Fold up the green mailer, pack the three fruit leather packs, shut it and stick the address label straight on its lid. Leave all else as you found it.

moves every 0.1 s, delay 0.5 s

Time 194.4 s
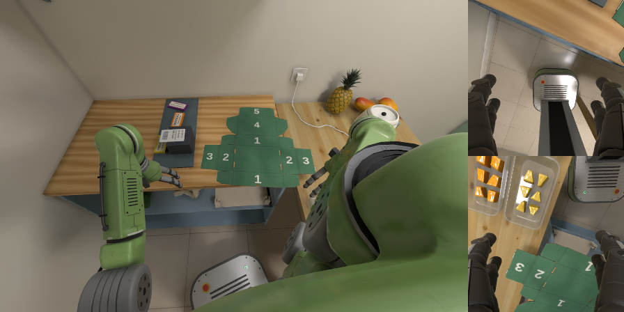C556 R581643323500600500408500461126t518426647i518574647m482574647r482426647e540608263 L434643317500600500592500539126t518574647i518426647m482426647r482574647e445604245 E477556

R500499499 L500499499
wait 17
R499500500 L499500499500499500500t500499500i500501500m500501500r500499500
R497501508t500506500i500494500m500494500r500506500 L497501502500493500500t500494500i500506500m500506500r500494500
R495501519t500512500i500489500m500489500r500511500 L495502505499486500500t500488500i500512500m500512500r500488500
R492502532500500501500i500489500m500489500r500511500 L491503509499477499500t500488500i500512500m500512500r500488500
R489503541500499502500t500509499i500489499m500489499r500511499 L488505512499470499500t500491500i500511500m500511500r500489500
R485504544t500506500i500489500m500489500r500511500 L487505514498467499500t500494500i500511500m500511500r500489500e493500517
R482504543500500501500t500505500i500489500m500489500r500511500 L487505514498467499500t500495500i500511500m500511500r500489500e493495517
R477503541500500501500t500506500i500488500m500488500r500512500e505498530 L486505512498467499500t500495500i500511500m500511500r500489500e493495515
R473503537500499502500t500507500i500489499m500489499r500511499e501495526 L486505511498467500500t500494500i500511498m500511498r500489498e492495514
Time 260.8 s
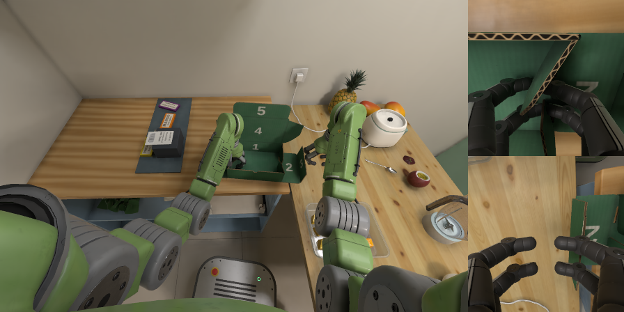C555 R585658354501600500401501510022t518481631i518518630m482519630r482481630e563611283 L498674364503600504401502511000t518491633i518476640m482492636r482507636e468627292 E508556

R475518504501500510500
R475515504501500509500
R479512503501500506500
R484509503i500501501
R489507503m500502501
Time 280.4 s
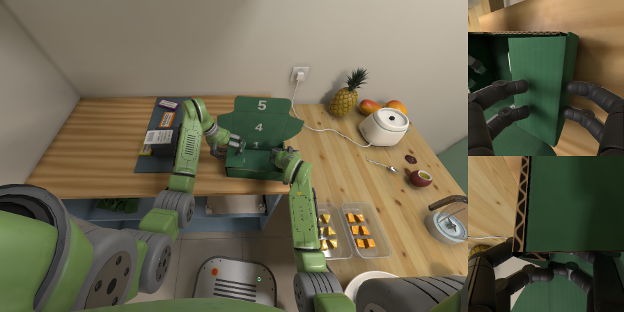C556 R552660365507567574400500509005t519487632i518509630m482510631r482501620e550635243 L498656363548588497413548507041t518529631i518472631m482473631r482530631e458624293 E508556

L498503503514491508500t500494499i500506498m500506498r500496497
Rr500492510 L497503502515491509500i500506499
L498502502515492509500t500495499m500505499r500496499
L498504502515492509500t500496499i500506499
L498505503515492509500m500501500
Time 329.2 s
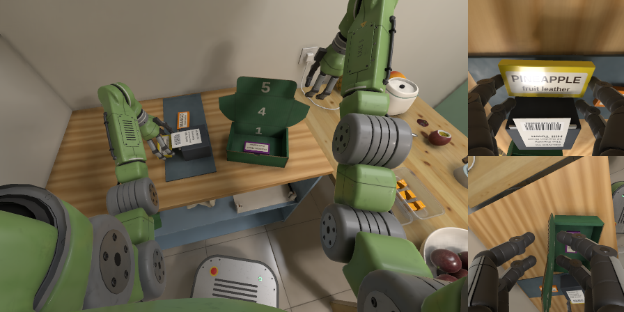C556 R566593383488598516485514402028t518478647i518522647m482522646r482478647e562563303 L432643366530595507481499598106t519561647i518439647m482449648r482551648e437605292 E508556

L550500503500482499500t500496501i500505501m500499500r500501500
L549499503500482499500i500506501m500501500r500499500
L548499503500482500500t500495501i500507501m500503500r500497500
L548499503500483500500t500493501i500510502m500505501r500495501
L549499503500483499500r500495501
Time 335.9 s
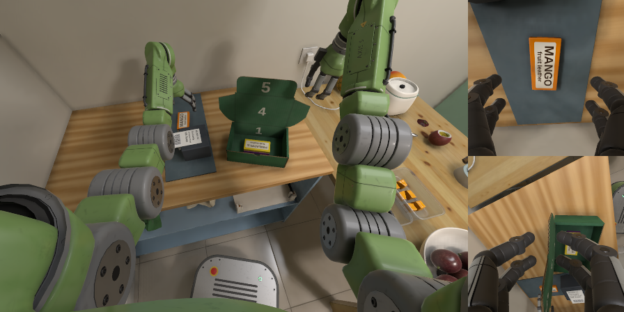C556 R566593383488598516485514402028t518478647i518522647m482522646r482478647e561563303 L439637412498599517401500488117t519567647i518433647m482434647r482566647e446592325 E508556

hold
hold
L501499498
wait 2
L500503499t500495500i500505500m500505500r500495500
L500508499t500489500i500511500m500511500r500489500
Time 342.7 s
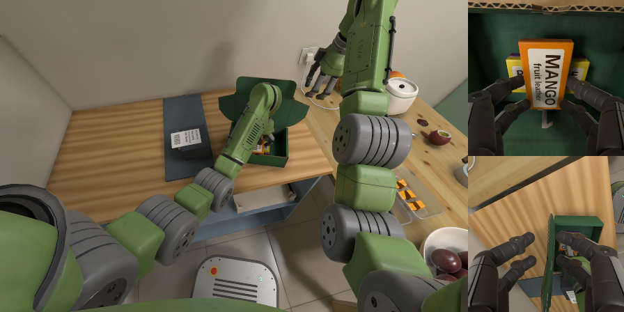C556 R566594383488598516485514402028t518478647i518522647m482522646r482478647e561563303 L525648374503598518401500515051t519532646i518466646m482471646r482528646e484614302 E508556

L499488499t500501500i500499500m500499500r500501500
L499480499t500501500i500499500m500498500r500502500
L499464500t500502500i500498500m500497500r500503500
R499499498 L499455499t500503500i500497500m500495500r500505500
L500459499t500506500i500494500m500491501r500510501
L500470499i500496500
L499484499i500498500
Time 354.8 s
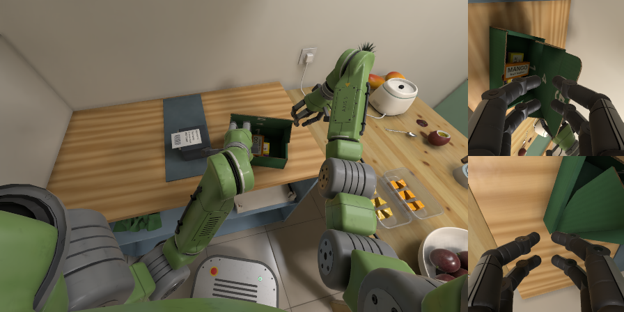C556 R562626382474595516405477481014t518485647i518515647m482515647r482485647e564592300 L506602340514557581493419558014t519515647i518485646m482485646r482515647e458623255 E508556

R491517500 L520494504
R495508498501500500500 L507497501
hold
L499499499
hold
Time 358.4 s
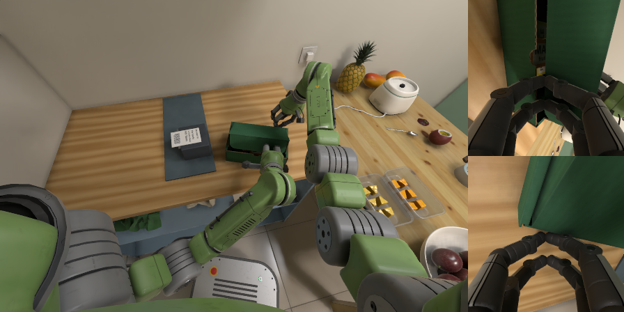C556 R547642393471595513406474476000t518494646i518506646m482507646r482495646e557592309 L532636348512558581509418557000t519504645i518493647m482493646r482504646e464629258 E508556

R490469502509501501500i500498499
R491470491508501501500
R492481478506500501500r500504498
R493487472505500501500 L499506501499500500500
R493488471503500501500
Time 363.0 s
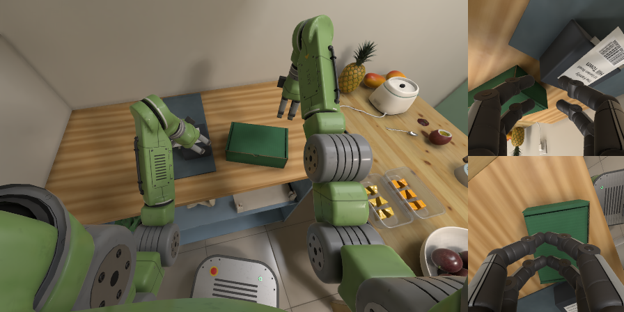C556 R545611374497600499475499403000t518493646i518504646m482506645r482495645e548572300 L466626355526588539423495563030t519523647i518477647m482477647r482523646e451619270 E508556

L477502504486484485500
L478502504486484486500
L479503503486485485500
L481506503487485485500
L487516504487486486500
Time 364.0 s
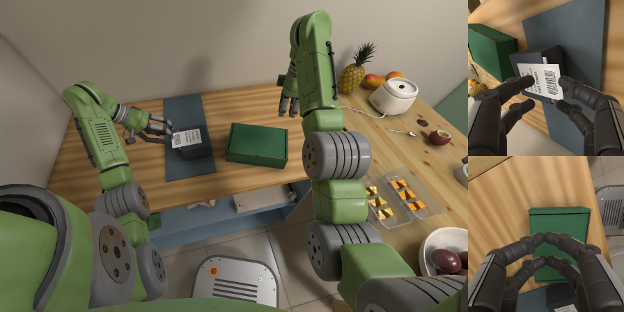C556 R546610374500600500483500401000t518492646i518505646m482507645r482494646e548571300 L436628364561578517421562499030t519523647i518477647m482477647r482523646e432606288 E508556

hold
hold
L508502501t500497500i500503500m500503500r500498500
L515505502t500495500i500505500m500505500r500495500
L516504502t500495500i500505500m500505500
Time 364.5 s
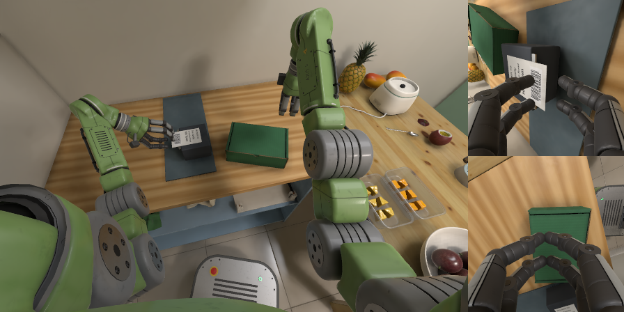C556 R546609374500600500483500401000t518492646i518505646m482507645r482494646e548569300 L436636365567572516430569482030t519523647i518477647m482477647r482523646e430611290 E508556

L513501501t500495500i500505500m500505500r500495500
L506498500t500495500i500505500m500505500r500495500
L501495499t500495500i500505500m500505500r500495500
L498494498t500495500i500505500m500505500r500495500
L497495498t500495500i500505500m500505500r500495500
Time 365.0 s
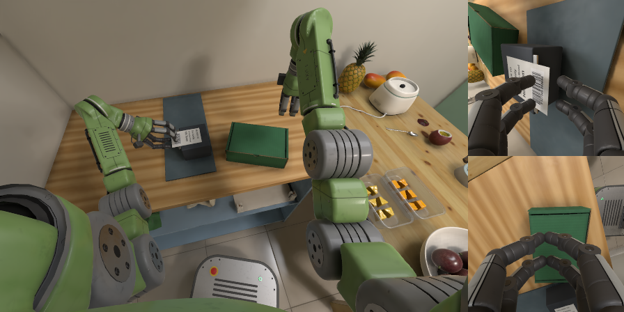C556 R546609374500600500483500401000t518492646i518505646m482507645r482494646e548570300 L439638366567572516430569482026t519521647i518479647m482479647r482521646e432613290 E508556

Rm500497499 L498497498t500495500i500505500m500505500r500495500
L499498498t500495500i500505500m500505500r500495500
L499499498t500495500i500506500m500505500r500495500
Rr500504499 Lt500498500i500503500m500506500r500495500
Li500503498m500503498r500499499
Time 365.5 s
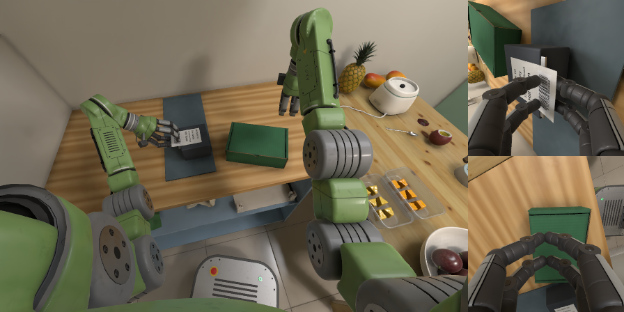C556 R546609374500600500483500401000t518492646i518505646m482507645r482494646e548569300 L442637367567572517430569482011t519513647i518486647m482486647r482514647e432613290 E508556

Rt500503500 Lt500494497i500509496m500509496r500493497
L500497499t500490494i500515492m500515492r500488493
L500494499t500488494i500518491m500518491r500485492
L500489499r500487493
L501485499r500488494
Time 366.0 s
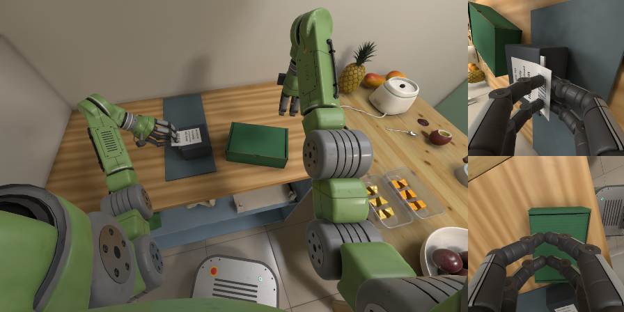C556 R546609374500600500483500401000t518492646i518505646m482507646r482494646e548570300 L440636366567572516430569482001t519508647i518490648m482490648r482508647e432613290 E508556

L502479500r500489495
L505475500t500492496
L508472501
L510471501
L510471501
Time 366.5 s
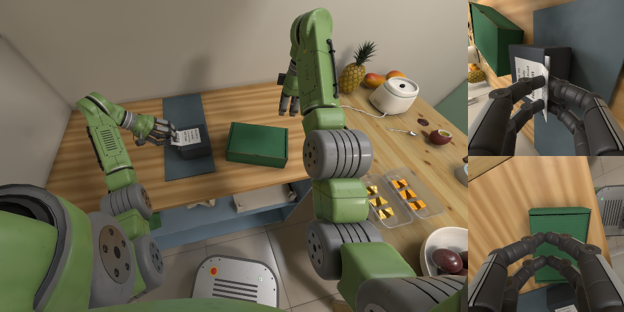C556 R546609374500600500483500401000t518493646i518506646m482507646r482494646e548570300 L441634366567572516430569482000t519505645i518493646m482492646r482505645e432612290 E508556

L508474500
L505484499
hold
hold
L500499499
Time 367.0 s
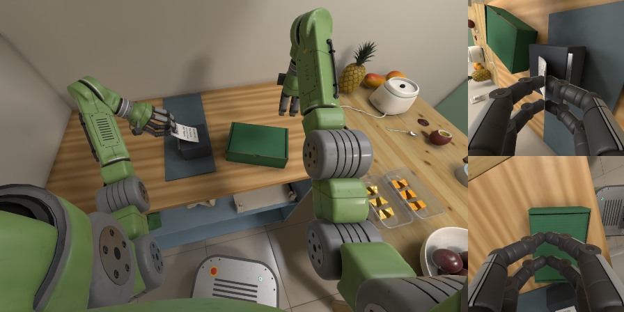C556 R546609374500600500483500401000t518493646i518506646m482507646r482494646e548569300 L444622367567572517430569482000t519504645i518493646m482493646r482504644e432605292 E508556

L502498499
L511498499500501500500
L522499499500503501500
L535499499500505501500
L545498500500506502500i500517492m500517491r500490496
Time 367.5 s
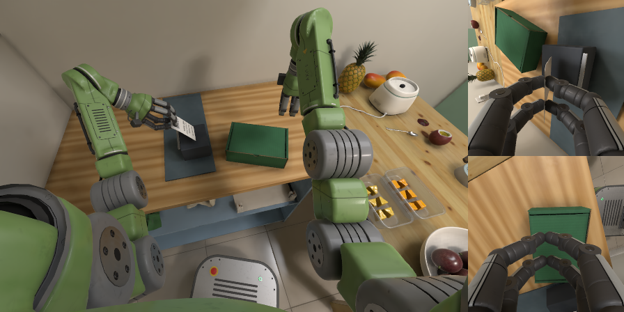C556 R546609374500600500483500401000t518493646i518506646m482507646r482494646e548570300 L446615368567572516430569482000t519504645i518493646m482493646r482504644e433600293 E508556

L549497500500507502500
L549497500501507502500
L549497500501507502500e520502508
L548497500500507502500e520498508
L549498499500507502500
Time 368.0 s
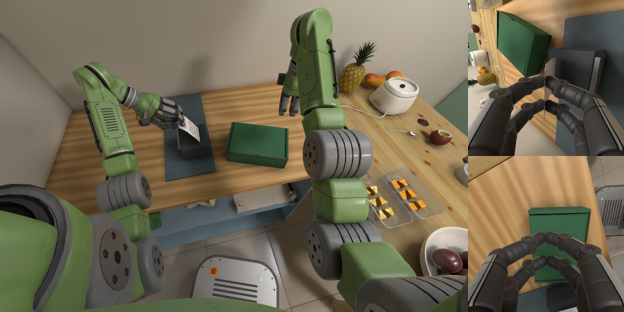C556 R546609374500600500483500401000t518493646i518506646m482507646r482494646e548570300 L454615368567573514429568485000t519504645i518493646m482493646r482504644e436601293 E508556

L549498499500507501500
L548497500500506501500
L548498500500506502500
L549498500500507502500
L549498500500507502500
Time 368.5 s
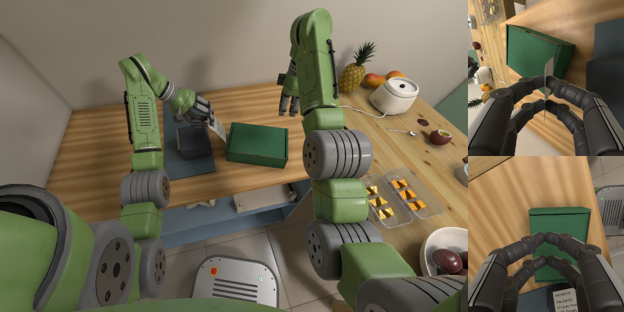C556 R546609374500600500483500401000t518493646i518506646m482507646r482494646e548570300 L480614368565576505424565495000t519504645i518493646m482493646r482505645e447602297 E508556

L548498500501507502500
L544502500501506501500
L523512501501504501500
R499500498 L500521502500503500500
R496506497 L485522503500501500500
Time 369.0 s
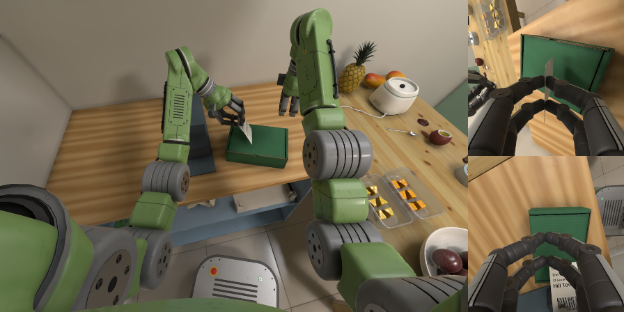C556 R546609374500600500483500401000t518493646i518506646m482507646r482494646e548570300 L507614368562578496422562504000t519504645i518493646m482493646r482505645e459601303 E508556

R492512495 L481520502
R488521493 L484520501
R485526492e497512498 L488522500e494514499
R484530492500499500500 L492520501
R484530491 L493518501
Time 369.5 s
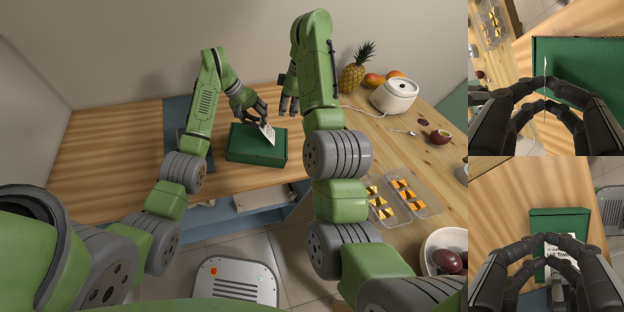C556 R545609374500600500483500401000t518493646i518506646m482507646r482494646e547570300 L522619369559580490421560512000t519504645i518493646m482493646r482505645e467600307 E508556

R485530492 L495514500t500492497i500517491m500517491r500491497
R487530494 L498510498
R491525496 L500504498
R495519497
R498509498
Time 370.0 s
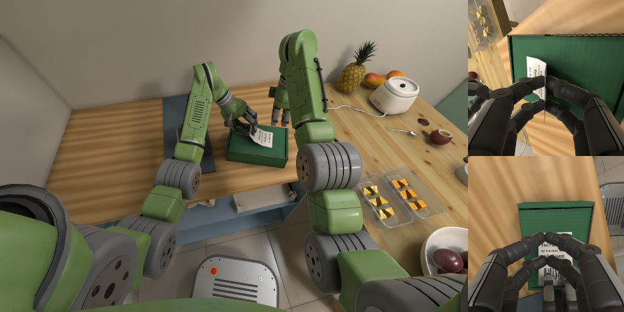C556 R539620371500600500484500401000t518493646i518506646m482507646r482494646e545577297 L516629371559580490421560513000t519504645i518493646m482493646r482505645e464605305 E508556

hold
R500499499 L500500499
hold
hold
R500506499
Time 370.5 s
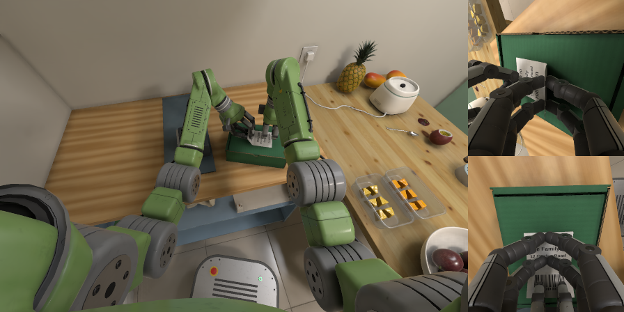C556 R533635369500600500484500401000t518493646i518506646m482507646r482494646e543588294 L514634371559580490421560512000t519505646i518493646m482494646r482505645e463609305 E508556

R499512499
R499511499
R499510499t500503498i500493497m500494497r500506497
R499511499t500504498i500492497m500493497r500507497
hold
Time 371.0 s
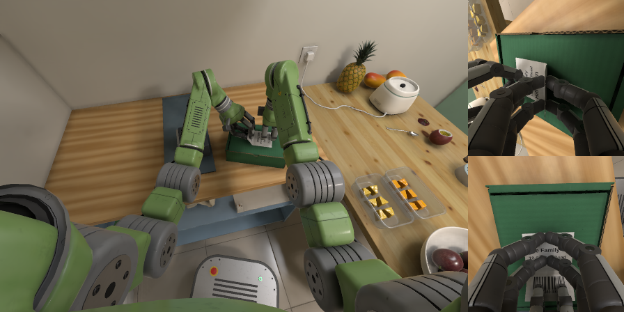C556 R533635369500600500484500401000t518493646i518506646m482507646r482494646e542588294 L514634371559580490421560512000t519505646i518493646m482494646r482505645e463609305 E508556

hold
Rt500504499m500492498 Lt500494497i500513494m500513494r500493497
Lt500498499i500505498m500504498r500497499
Lt500501500i500499500m500499500r500501500
Lt500501500i500499500m500499500
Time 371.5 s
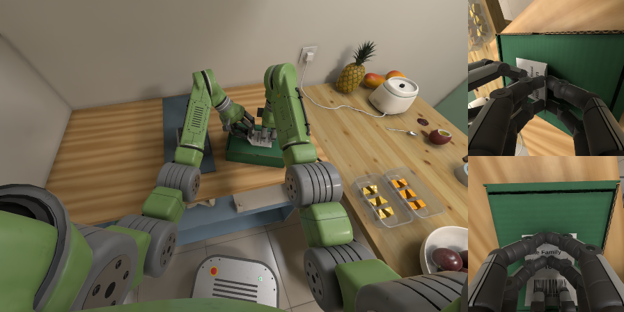C556 R533637370500600501484501401000t518494645i518505645m482507645r482495645e542590295 L514634371559580491421560513000t519505646i518493646m482494646r482505645e463609306 E508556

Lt500502500i500498500m500498500r500502500
Lt500503500i500498500m500498500r500503500
Lt500507500i500494500m500494500r500507500
Lt500510500i500494500m500494500r500510501
Lt500510500r500510501
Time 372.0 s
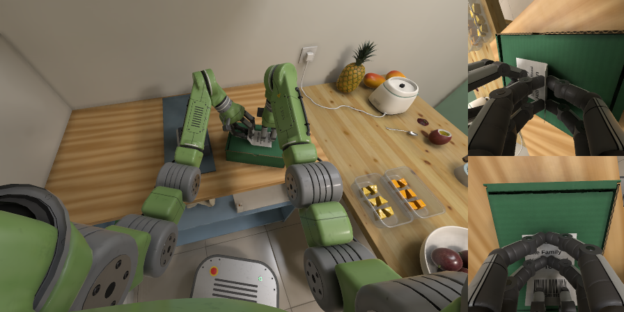C556 R533637370500600501484501401000t518494646i518505645m482507645r482495645e542590295 L514634372559580491421560513000t519506646i518492647m482492646r482506646e463609306 E508556

Lt500507500i500497500m500497500r500509501
Lt500504500m500498500r500506501
Li500502499m500501499r500502500
Lt500495499i500508498m500508498r500491498
Lt500490497i500514495m500514495r500484495
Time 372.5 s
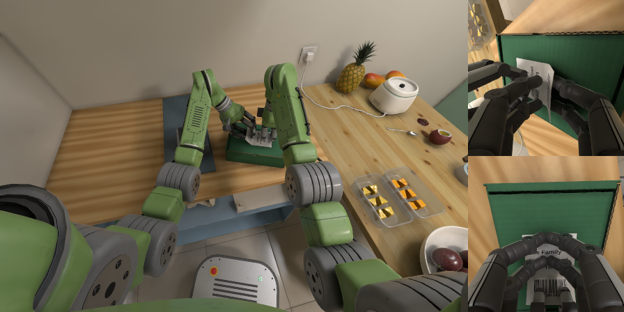C555 R533637370500600501484501401000t518494646i518506646m482507645r482495645e542590295 L514634372559580491421560513012t518514646i518487647m482487646r482513646e463609306 E508556

Lt500488496i500515494m500516494r500482494
L499499500i500510495m500510495r500488495
L497497501t500497500i500503500m500504499r500495499
L496496501t500500501i500499501m500501501r500498500
L495496501t500501501i500498501m500498501r500500501
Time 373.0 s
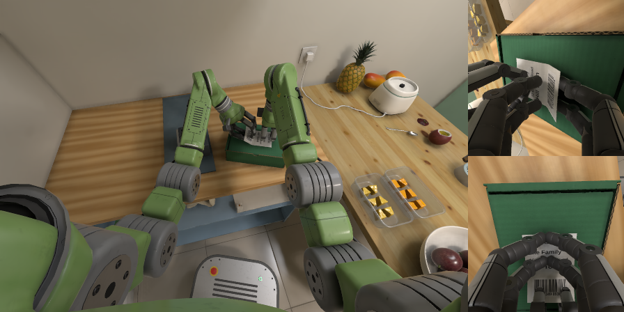C555 R533637370500600501484501401000t518494646i518506646m482507645r482495645e542590295 L514634371559580490421560513012t518517646i518489645m482489645r482516646e463609306 E508556

L494496501t500502500i500497501m500497501r500502500
L494495501t500502500i500495502m500496501r500502500
L494495502m500496502r500502500
L493494502i500496502r500501500
L492493502t501500500m500497501
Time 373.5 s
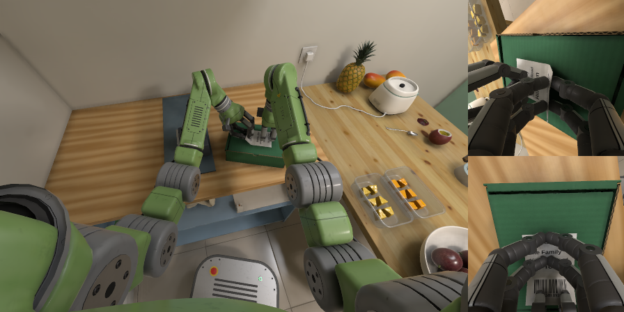C556 R532637370500600501484501401000t518494646i518505645m482507645r482495645e542590295 L514634371559580490421560512000t518512645i518496643m482496644r482510645e463609306 E508556

L492493502i500498501
L491493502t500499500r500500499
L491492502t500499499
L491492502i500499500
Ri500492497 L492492502t500497499i500501500m500501500r500497498
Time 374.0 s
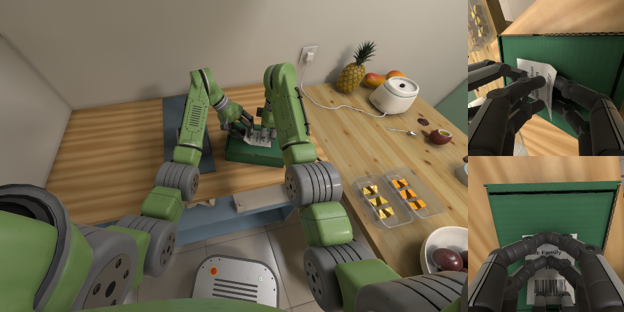C556 R532637370499600501484501401000t518494645i518505645m482506645r482495645e542590295 L512633371559580490421560512008t518516647i518491646m482491646r482514647e462608306 E508556

Rt501504498i500491496m500492497r500508497 L492492502
R503510497t501506498i500489496m500491496r500509496 L495496501i500501500r500499500
Ri500488495m500489495r500511495
Rt501507497i500487494m500488495r500512495 L498499501
Rt501508496i500486493m500487494r500513494 L499499501
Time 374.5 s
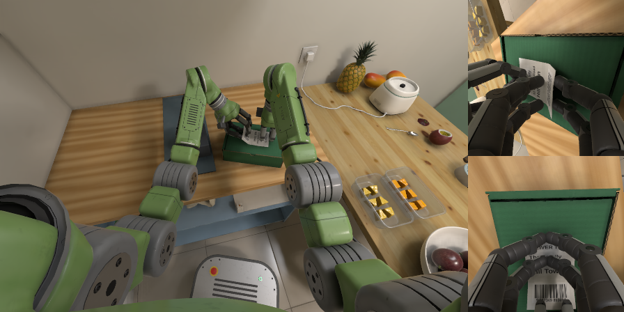C556 R532637370499600501484501401000t518494645i518506646m482506645r482495645e542590294 L510631372559580490421560512010t519516647i518490646m482490646r482515647e461608306 E508556

Rt501509496i500485493m500486494r500514494
Rt500510496i500484492m500485493r500515493
L499499500
L498499501t500501500i500499500m500499500
L497498501t500502500i500498500m500498500r500502500
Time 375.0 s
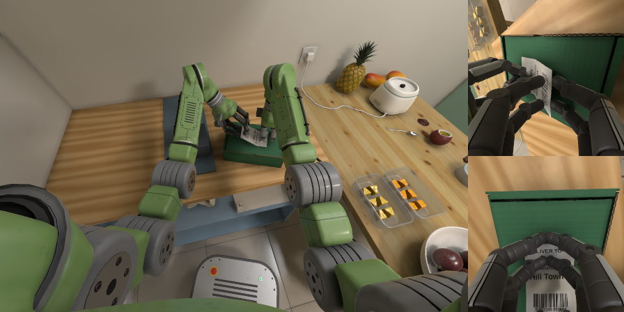C556 R532637370500600501484501401000t518494645i518505646m482506645r482495645e542590295 L508630372559580490421560512007t519514647i518491646m482490646r482513647e461607307 E508556

L496497501t500503500i500497500m500497500r500503500
L496498500t500503500i500497500m500497500r500504500
L495498500t500504500i500496500m500496500r500505500
L495498501t500502500
L495498501r500503499
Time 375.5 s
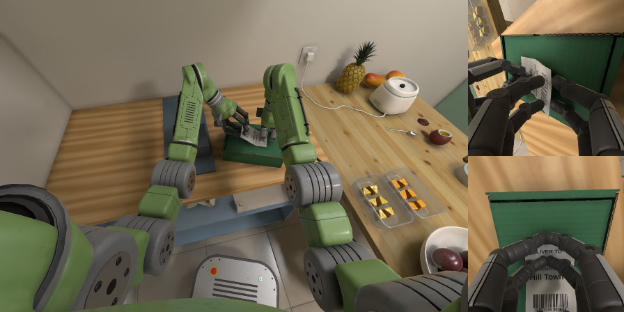C556 R532637370500600501484501401000t518495645i518505646m482506645r482495645e542590295 L508630372559580490421560512008t519514647i518490646m482490646r482513647e460607307 E508556

L495498501t500499500i500497500m500498500r500501499
L495499500m500497501
Li500497500r500499500
hold
hold
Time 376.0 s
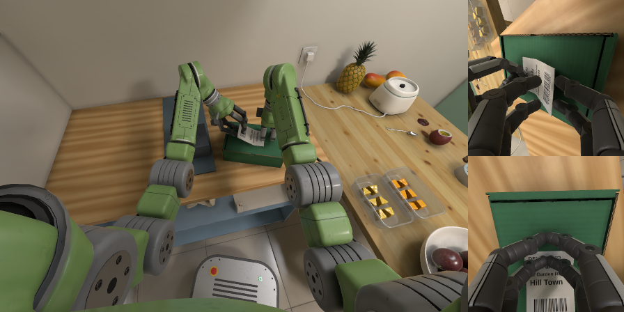C556 R532637370500600501484501401000t518495645i518505646m482506645r482495645e542590295 L505629373559580490421560513017t519519647i518486646m482486646r482518647e459606307 E508556

Lm500499500
hold
L502500500
hold
L502500500
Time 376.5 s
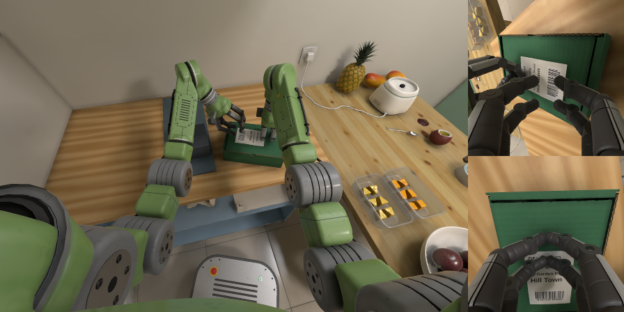C556 R532637370500600501484501401000t518495645i518505646m482506645r482495645e543590295 L503628373559580490421560512019t519518647i518483646m482483647r482518646e459605307 E508556

hold
hold
R503500497 L491494499500498500500
R500493497 L481488498500494500500
R485491500 L477487495500489500500
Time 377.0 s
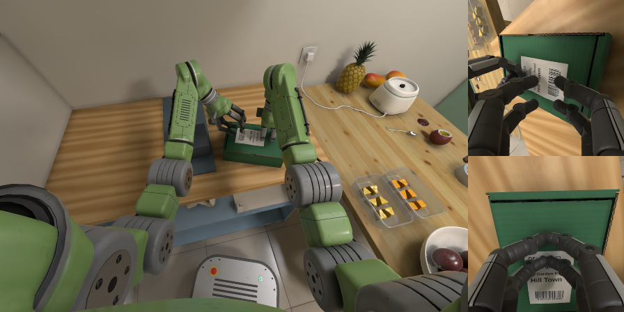C556 R532637370500600501484501401000t518495645i518505646m482506645r482495645e543590295 L503628373559580490421560513019t519518647i518482646m482482647r482518646e459605307 E508556

R469492503 L476490490500484500500
R469496502 L480493490500485500500
R484498501 L490497494
R497500500
hold
Rt500506497i500490496m500491496r500509496
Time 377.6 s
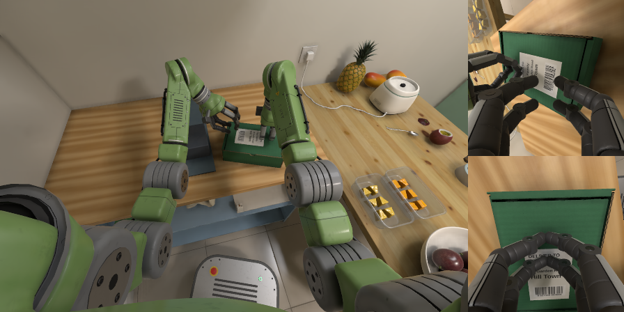C556 R530636370500600500484500401000t518494646i518505646m482506645r482495645e541588294 L496625372560580496420560505019t519518647i518482646m482482647r482518646e455606304 E508556

Rt500501499i500496499m500497499r500503499
Rt500500499i500497499m500498499r500502499
R496499499 L497498497500498500500
R486499500 L491496494500493500500
R480502501 L484494491500488500500
